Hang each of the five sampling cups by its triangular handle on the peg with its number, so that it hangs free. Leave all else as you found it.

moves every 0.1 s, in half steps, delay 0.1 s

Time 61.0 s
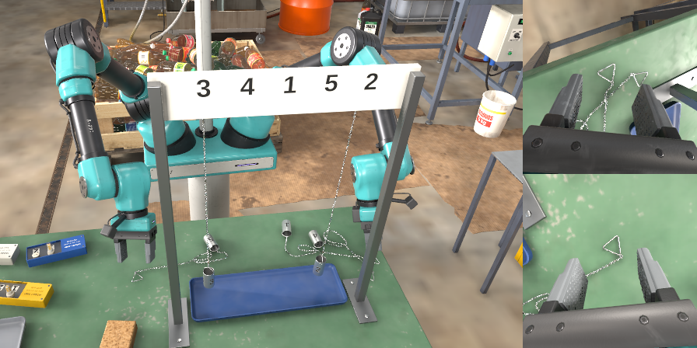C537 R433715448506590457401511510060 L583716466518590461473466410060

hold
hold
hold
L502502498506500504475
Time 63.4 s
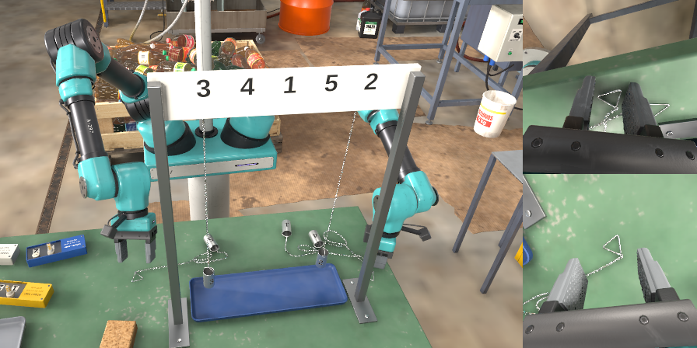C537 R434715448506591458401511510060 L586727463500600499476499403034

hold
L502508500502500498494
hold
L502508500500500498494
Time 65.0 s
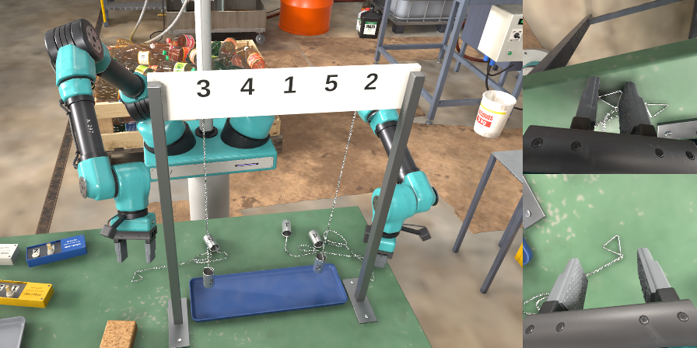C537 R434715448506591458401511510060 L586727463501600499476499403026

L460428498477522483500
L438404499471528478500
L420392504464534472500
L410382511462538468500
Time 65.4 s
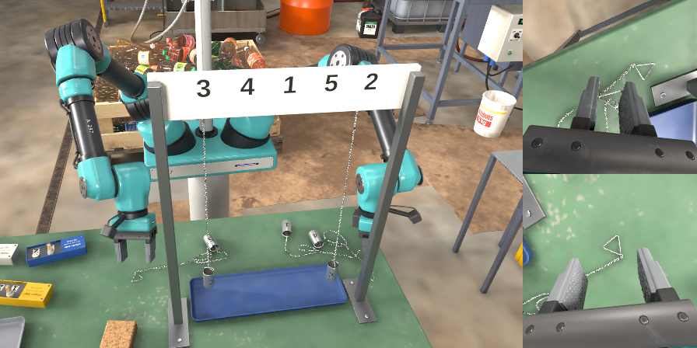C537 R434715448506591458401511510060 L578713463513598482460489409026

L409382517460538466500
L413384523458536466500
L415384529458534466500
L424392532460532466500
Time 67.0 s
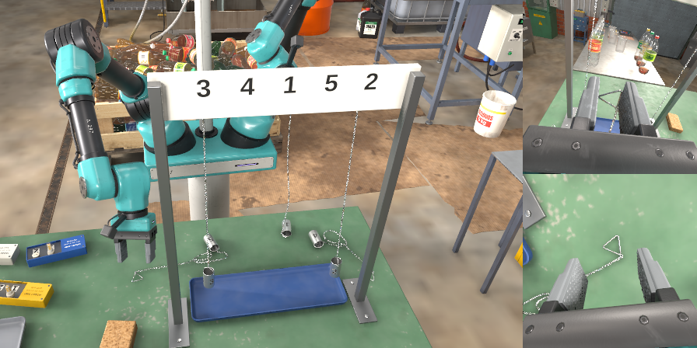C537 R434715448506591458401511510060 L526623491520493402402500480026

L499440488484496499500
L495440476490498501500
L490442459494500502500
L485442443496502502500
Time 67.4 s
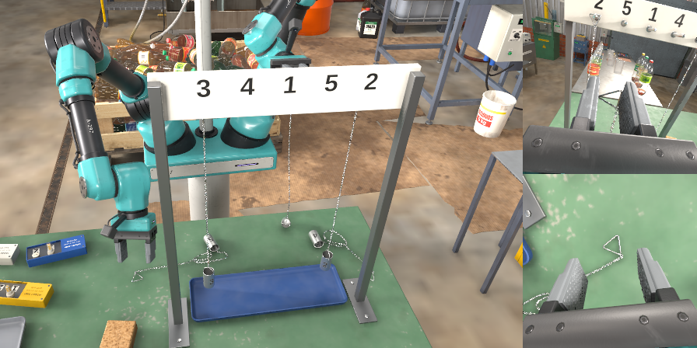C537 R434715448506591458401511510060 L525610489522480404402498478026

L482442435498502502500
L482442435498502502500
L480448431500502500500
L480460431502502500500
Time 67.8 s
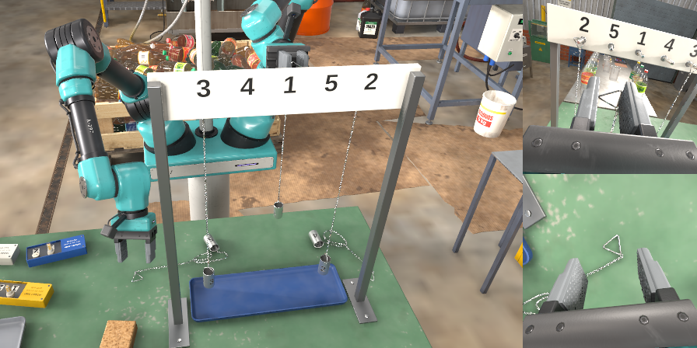C537 R434715448506591458401511510060 L522597476521479405402496479026

L480474433504504500500
L480486433504504498500
L480494433506502498500
L480500431508502498500
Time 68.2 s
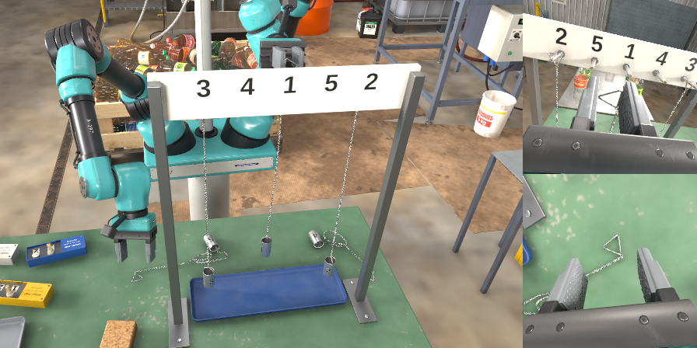C537 R434715448506590458401511510060 L518590463519481404402497481026

L482500435506502500500
L485500441504502500500
L488500457504502498500
L491500474
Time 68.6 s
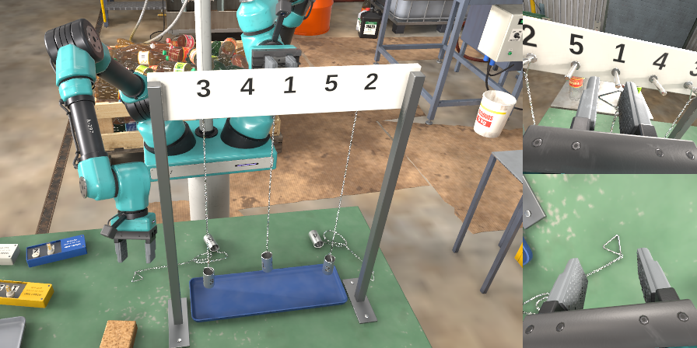C537 R434715448506590458401511510060 L513590446517485403402499483026

hold
hold
hold
hold
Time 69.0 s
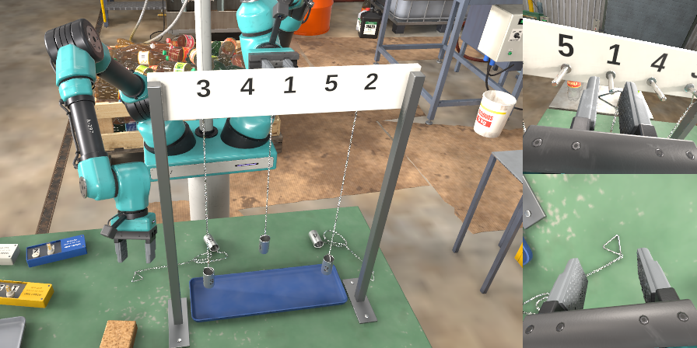C537 R434715448506591458401511510060 L512590443517486402401500483026

hold
hold
L502500496
L502502492
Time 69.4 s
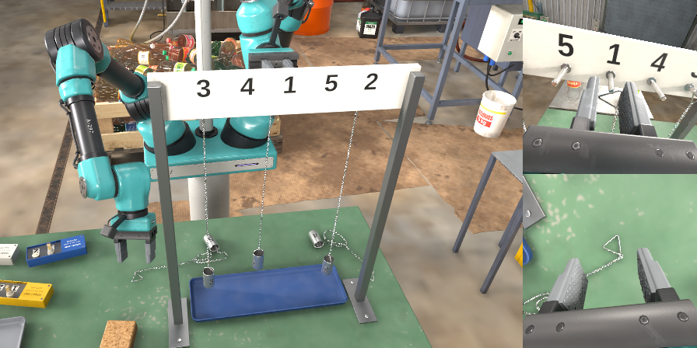C537 R434715448506591458401511510060 L512590443516486402401500483026

L501502488
L501502486
L503502484
L503500484
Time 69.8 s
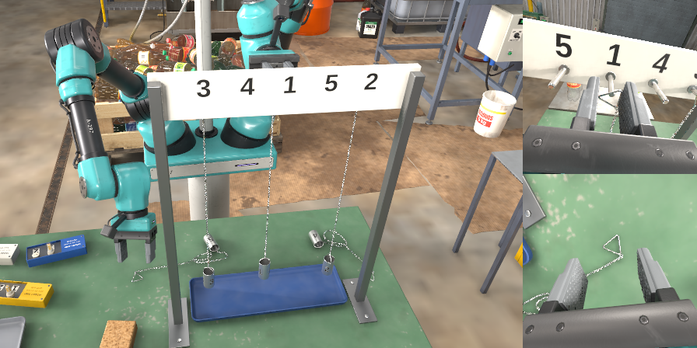C537 R434715448506591458401511510060 L512591441516486402401500483026

L503498484
L503500484
L503500484
L503500484
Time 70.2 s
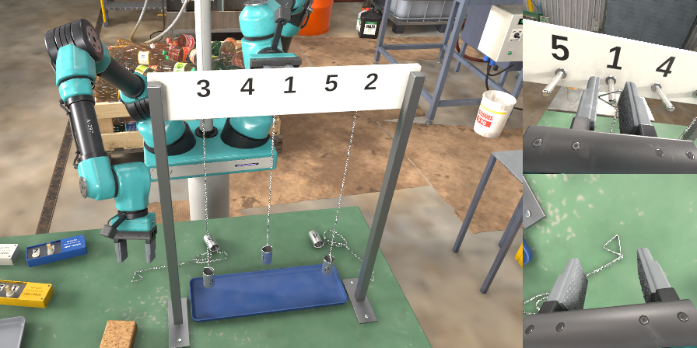C537 R434715448506591458401511510060 L513591437517486402401500483026

L503500484
L503502486
L501504488
L502502492
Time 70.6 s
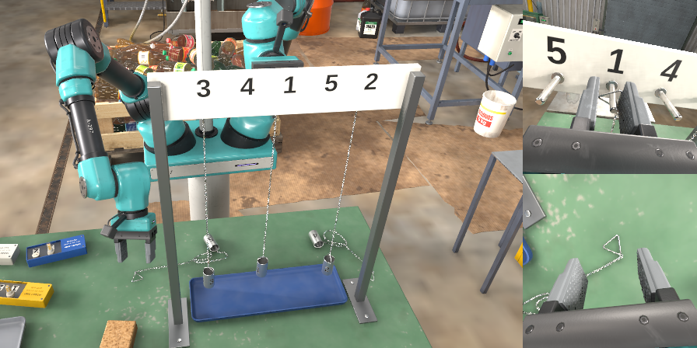C537 R434715448506591458401511510060 L514591434517486402401500483026

L500500496500498500500
hold
hold
hold
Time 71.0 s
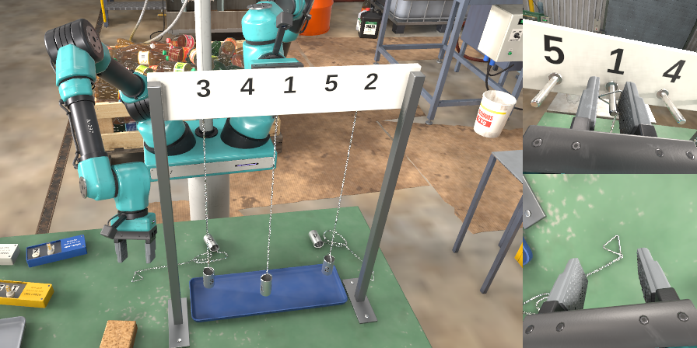C537 R434715448506591458401511510060 L514591433517486403402500483026

hold
hold
L500500500500500500519
hold
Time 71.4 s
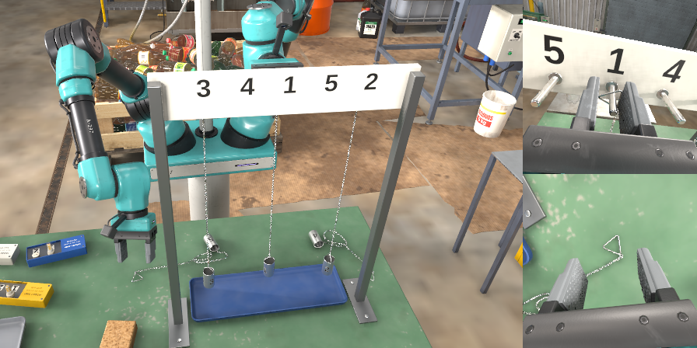C537 R434715448506591458401511510060 L514591433517486403402500483026

hold
hold
hold
hold
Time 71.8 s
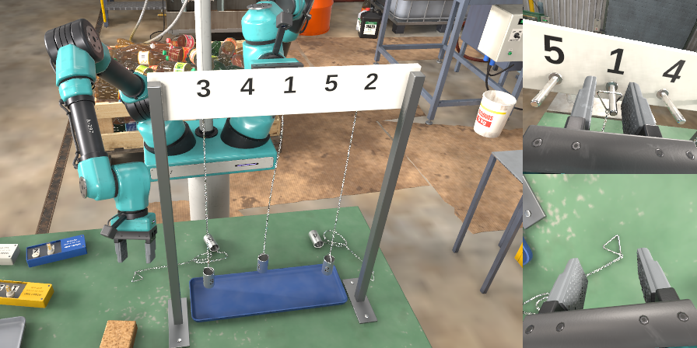C537 R434715448506591458401511510060 L514591433517486403402500483037

hold
hold
hold
hold
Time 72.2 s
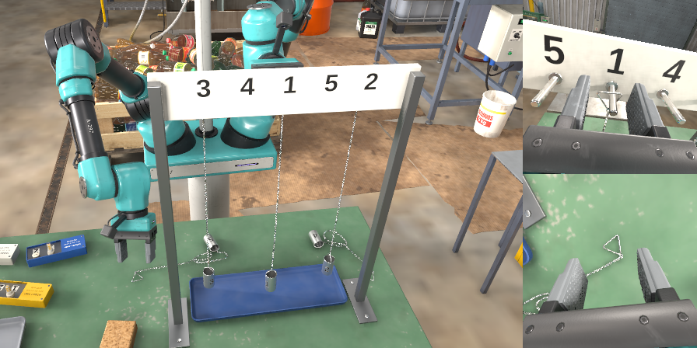C537 R434715448506591458401511510060 L514591433517486403402500483045

L499502512
L495500526
L493498546
L489502563
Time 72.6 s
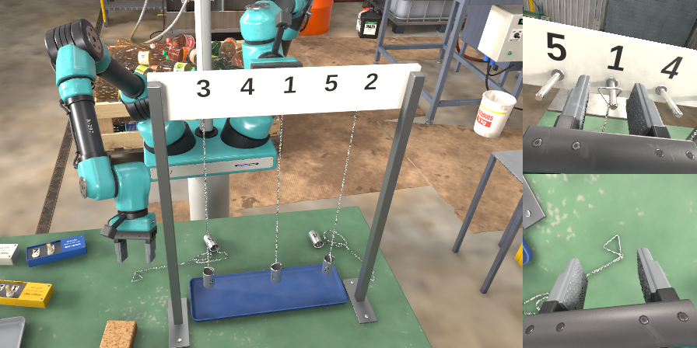C537 R434715448506591458401511510060 L513591436517486403402500483045

L496510568504502500500
L505524558510504499515
L522544541516500503500
L538564528520496505500
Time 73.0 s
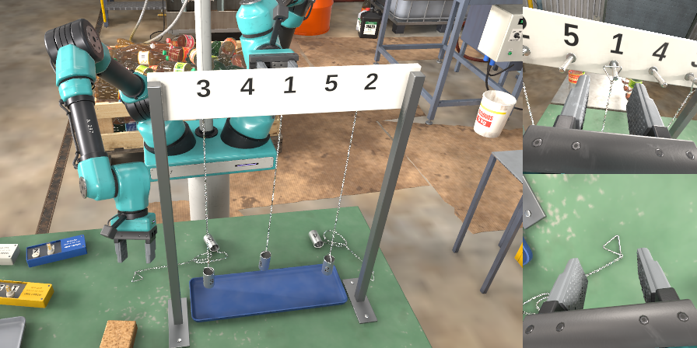C537 R434715448506591458401511510060 L512593447516488402401501484045

L553586521524492507500
L565600520529490508500
L569606520529488510500
L573606522529486510500
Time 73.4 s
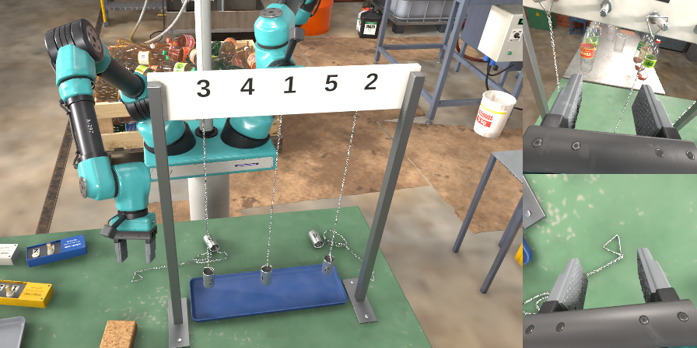C537 R434715448506591458401511510060 L523611454521507402402499479060

L571608522529484510500
L571608520529484510500
L571608516529482512500
L573608514529482512500
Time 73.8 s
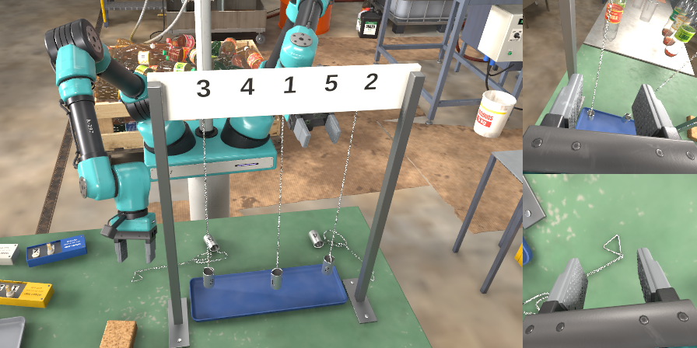C537 R434715448506591458401511510060 L537632458529526408405497469060

L573608510527480513500
L572608504525480513500
L570608498525478513500
L572606496523478513500
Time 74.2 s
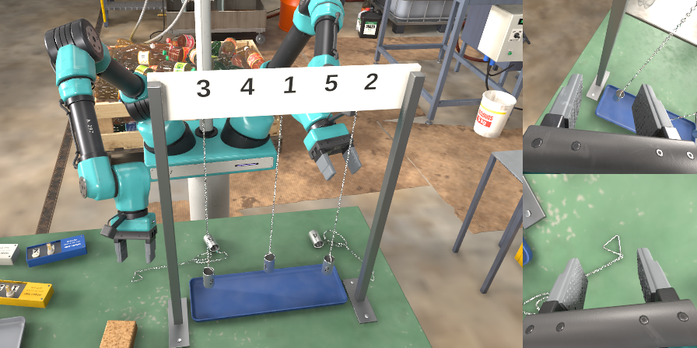C537 R434715448506590458401511510060 L553655461538547420411496455060

L570606492521478513500
L567608488521478513500
L557608485521478513500
L547608483519480513500
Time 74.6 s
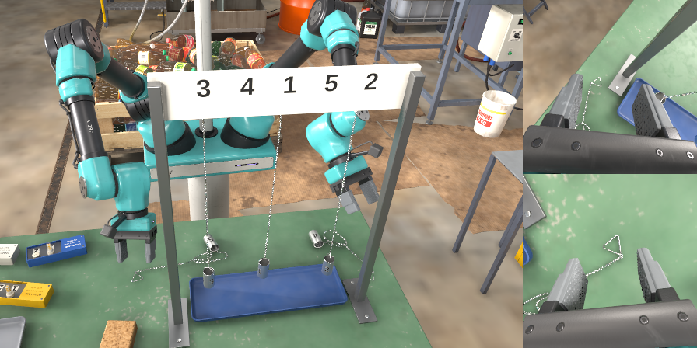C537 R434715448506590458401511510060 L570681459545564438421497439060

L531606482517482513500
L519604481517484511500
L507590484513488509500
L501576488510490507500
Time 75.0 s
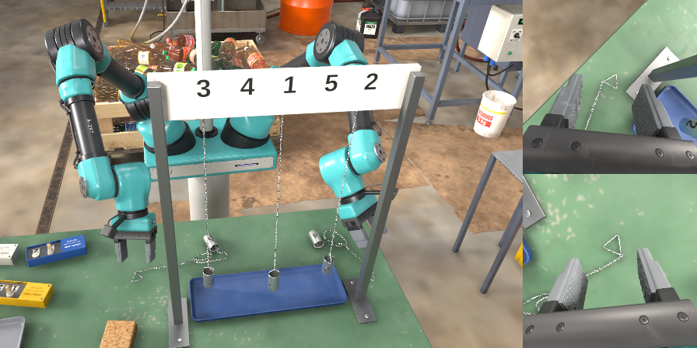C537 R434715448506590458401511510060 L577702456546575452429498429060

L499550490508494506500
L500532492504496504500
L500512498
L498504500500500500500
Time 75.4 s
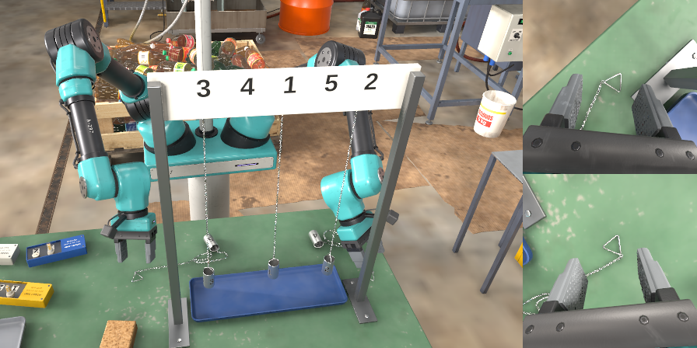C537 R434715448506591458401511510060 L578717453544581461434500425060

hold
hold
hold
hold
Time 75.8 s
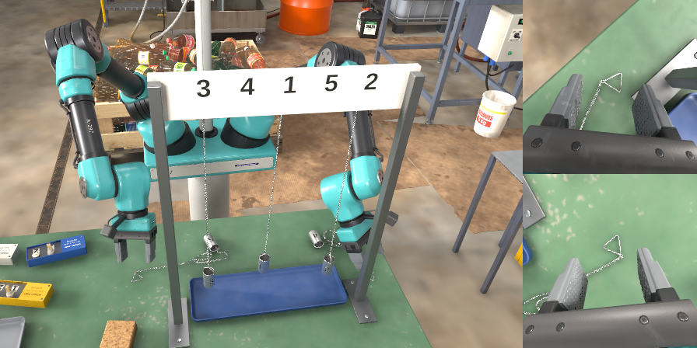C537 R434715448506591458401511510060 L578717453544581461434500425060

hold
hold
hold
hold
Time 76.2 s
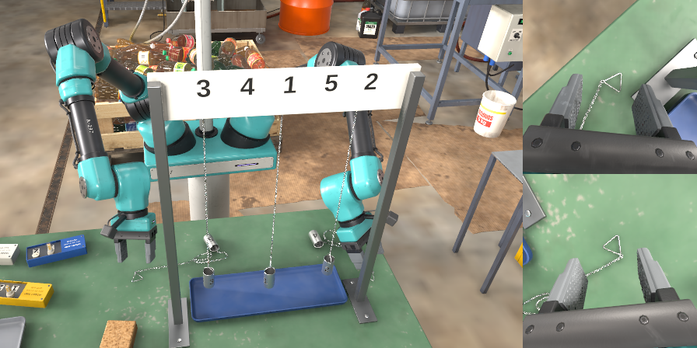C537 R434715448506591458401511510060 L578717453544581461434500425060

hold
hold
hold
hold
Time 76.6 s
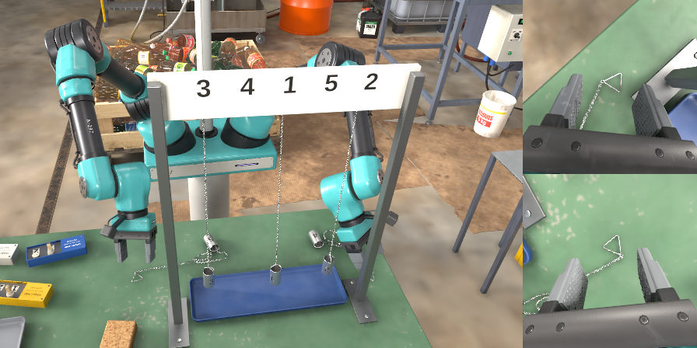C537 R434715448506591458401511510060 L578717453544581461434500425060

hold
hold
hold
hold
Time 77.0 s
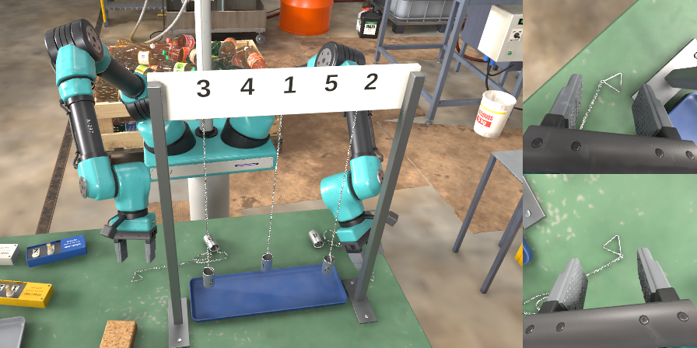C537 R434715448506591458401511510060 L578717453544581461434500425060

hold
hold
hold
hold
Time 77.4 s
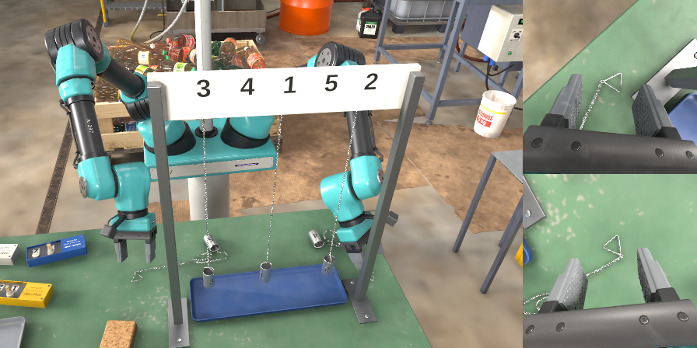C537 R434715448506591458401511510060 L578717453544581461434500425060

hold
R500502496506500502478
R500504492514500503500
R499512484526500505500
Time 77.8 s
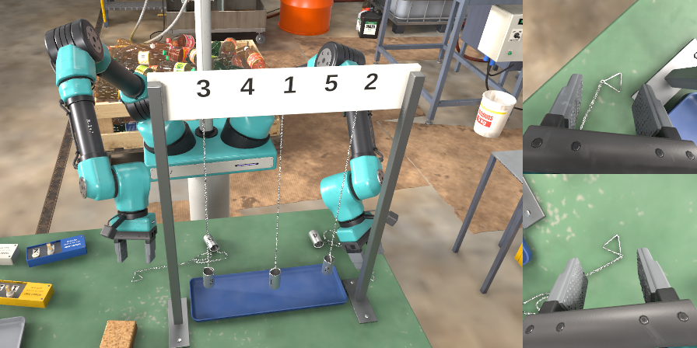C537 R434715447505591459401510510056 L578717453544581461434500425060

R499520480538498506500
R501532480542498506500
R501538482540498506500
R501540486530500504500
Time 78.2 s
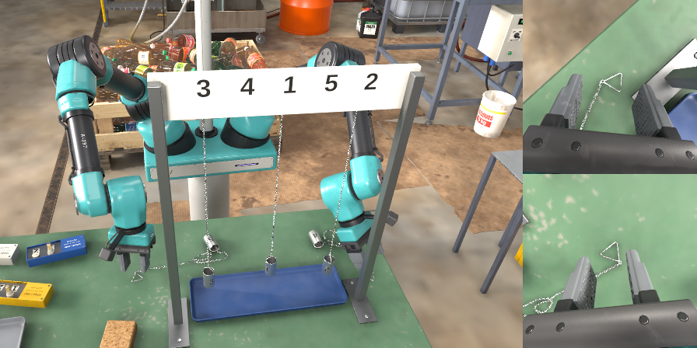C537 R433718444502598480401505511038 L578717453544581461434500425060

R502536492518500503500
R500524498
R500516500502500500500
hold
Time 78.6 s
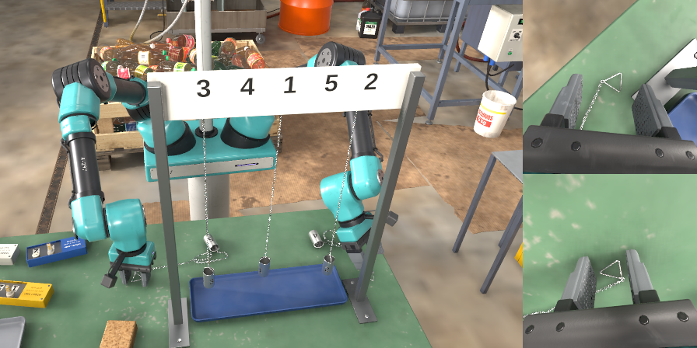C537 R434726442500600499401500511038 L578717453544581461434500425060

hold
hold
hold
hold
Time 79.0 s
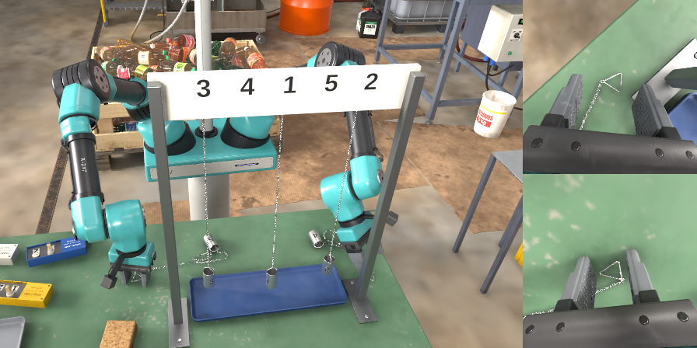C537 R434727442500600500401500511038 L578717453544581461434500425060

hold
hold
hold
hold
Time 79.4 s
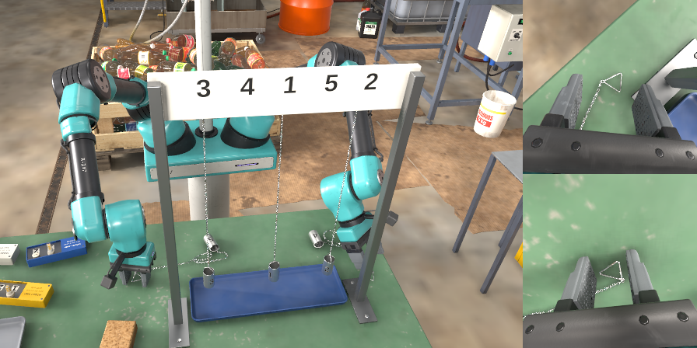C537 R434727442500600500401500511038 L578717453544581461434500425060

hold
hold
R500508500498500500494
hold
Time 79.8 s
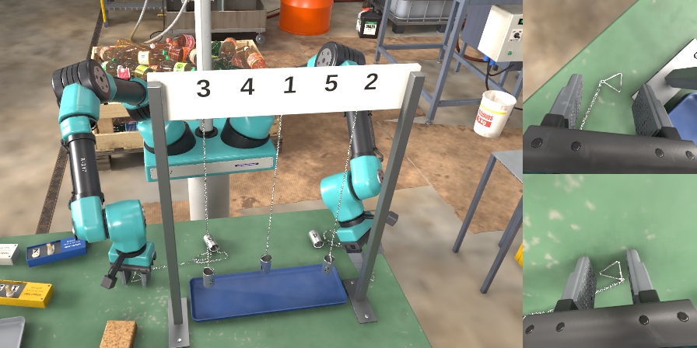C537 R434727442500600500401500511038 L578717453544581461434500425060

R500508500500500500494
hold
R500508500498500500494
hold
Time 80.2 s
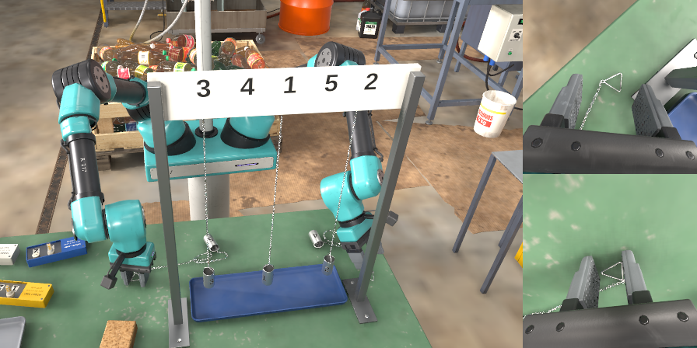C537 R434727442500600500401500511030 L578717453544581461434500425060

R500508500500500500494
hold
hold
hold
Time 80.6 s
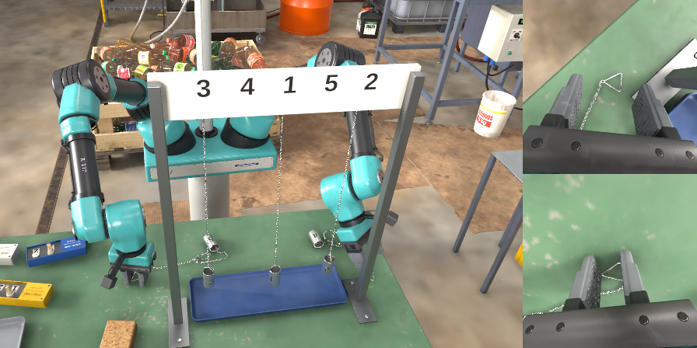C537 R434727442500600500401500511026 L578717453544581461434500425060

hold
hold
hold
R502494500494500500500
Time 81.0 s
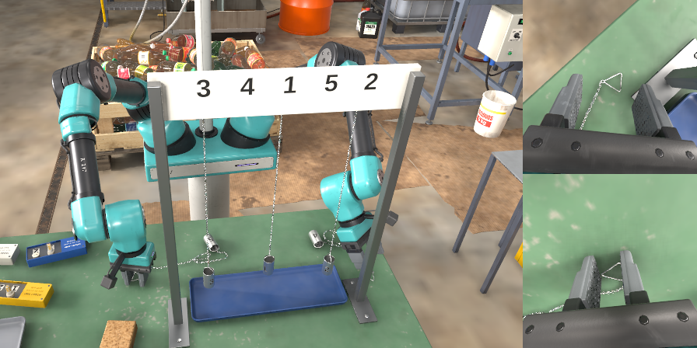C537 R434727442500600500401500511026 L578717453544581461434500425060

R506478502486498503500
R520444505474494503500
R537418508464492504500
R553392515452488505500
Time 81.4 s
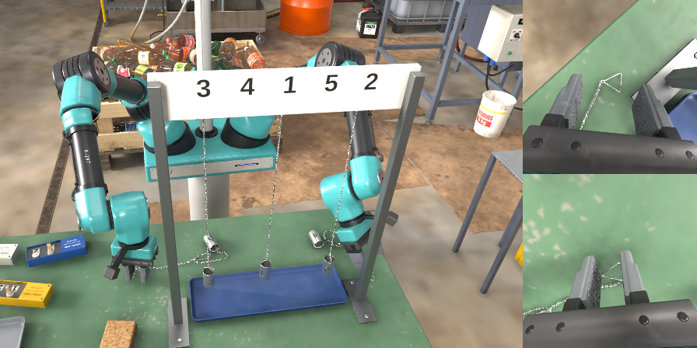C537 R435723442499600493400500510026 L578717453544581461434500425060

R567376524444484505500
R576364532438482503500
R576366536440482501500
R568376540444484499500
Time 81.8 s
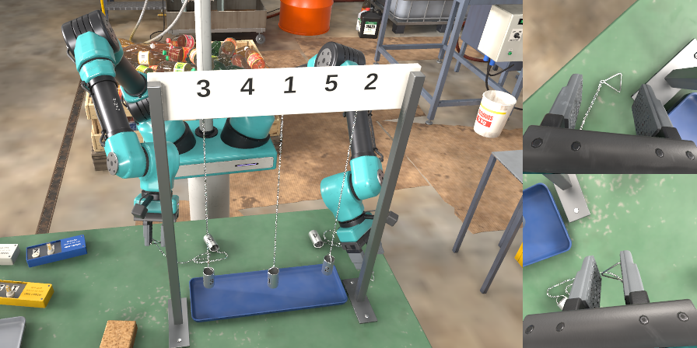C537 R449695447499587451400498499026 L578717453544581461434500425060

R562382543446484499500
R557384545446484497500
R555380549446484497500
R551376553446484495500
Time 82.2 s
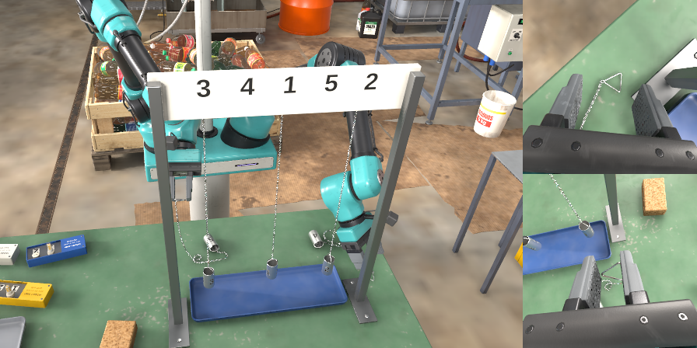C537 R462672455506564423401496489026 L578717453544581461434500425060

R545372556446486493500
R539370552445490489500
R528380538447496489500
R518394527451502489500
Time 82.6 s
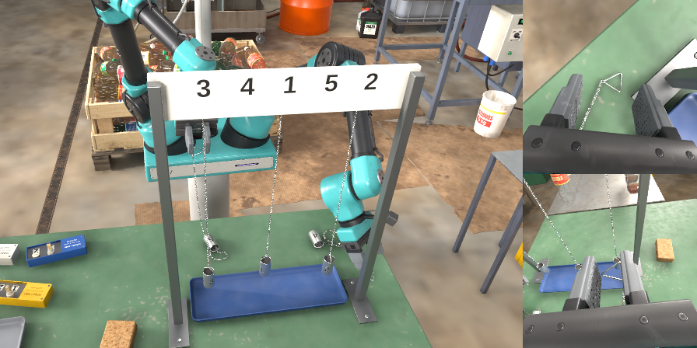C537 R473641468519522404402495479026 L578717453544581461434500425060

R507410514459506488500
R502424504467506488500
R500436498475506489500
R504440494483506489500
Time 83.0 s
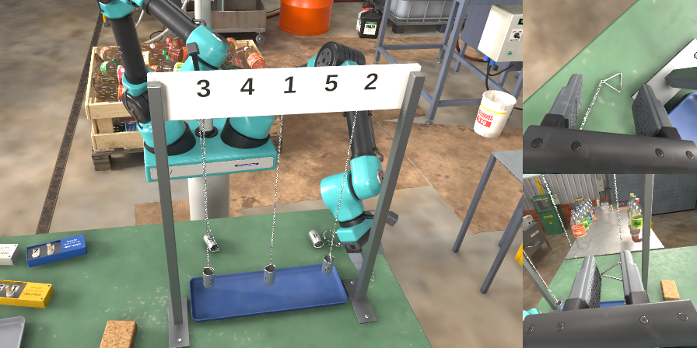C537 R475623473518494402402497482026 L578717453544581461434500425060

R513442489489502491500
R533442482494500494500
R555440473
R570442466498498498500
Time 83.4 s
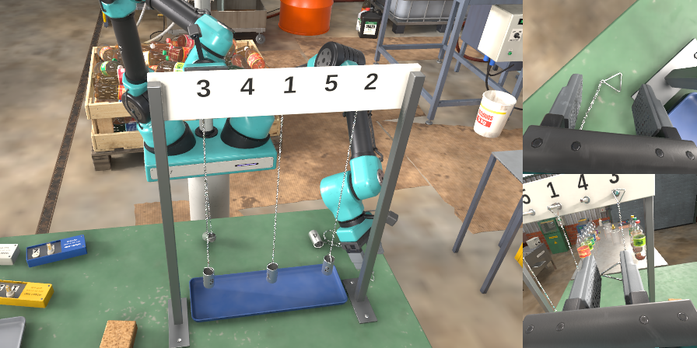C537 R479608470515481403401502484026 L578717453544581461434500425060

R574442464
R576446466
R578450466
R578464464502498500500
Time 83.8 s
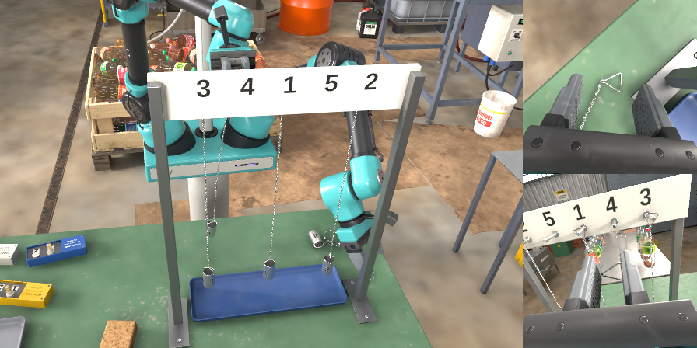C537 R495595463516480403401503484026 L578717453544581461434500425060

R578478464504498502500
R578488464504498504500
R578496464504498506500
R576500464504500504500
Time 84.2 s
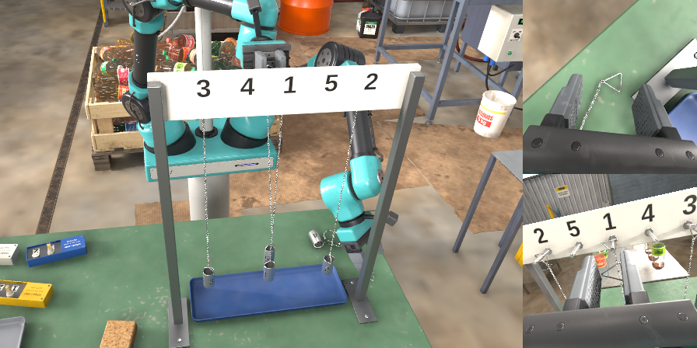C537 R512589455517483403402502483026 L578717453544581461434500425060

R574502466502500504500
R563502472502500502500
R541500482
R523500489
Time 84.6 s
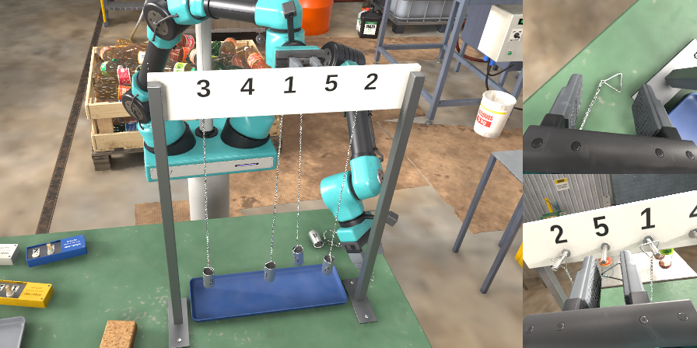C537 R527590448517486402401500483026 L578717453544581461434500425060

R508500496
hold
hold
hold
